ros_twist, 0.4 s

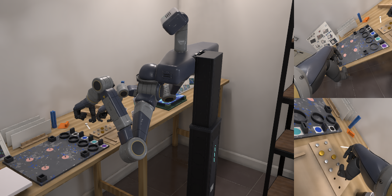R 535 -47 45, 0 -1 -100, 92 38 -1, 13, tips 17 27 107, 17 67 108, 6 43 74, -10 41 66, -21 39 60. L 322 381 274, 0 0 -100, -100 0 0, 15, tips 17 -26 107, 17 -68 108, 6 -44 74, -10 -40 66, -21 -39 60. Base. Camera -589 1463 934, 45 -82 -36, -88 -48 0

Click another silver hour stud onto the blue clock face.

right_twist: {linear: {x: 0.000, y: 0.000, z: -0.016}, angular: {x: 0.00, y: 0.00, z: 0.01}}
right_gripper: {position: 0.012}
right_thumb: {thumb_x: 0.000, thumb_y: 0.000, thumb_z: 0.000}
right_index: {index_x: 0.000, index_y: 0.000, index_z: 0.000}
right_middle: {middle_x: 0.000, middle_y: 0.000, middle_z: 0.000}
right_ring: {ring_x: 0.000, ring_y: 0.000, ring_z: 0.000}
right_little: {little_x: 0.000, little_y: 0.000, little_z: 0.000}
left_twist: {linear: {x: 0.000, y: 0.000, z: 0.000}, angular: {x: 0.00, y: 0.00, z: 0.00}}
left_gripper: {position: 0.015}
left_thumb: {thumb_x: 0.000, thumb_y: 0.000, thumb_z: 0.000}
left_index: {index_x: 0.000, index_y: 0.000, index_z: 0.000}
left_middle: {middle_x: 0.000, middle_y: 0.000, middle_z: 0.000}
left_ring: {ring_x: 0.000, ring_y: 0.000, ring_z: 0.000}
left_little: {little_x: 0.000, little_y: 0.000, little_z: 0.000}
cmd_vel: {linear: {x: 0.000, y: 0.000}, angular: {z: 0.000}}
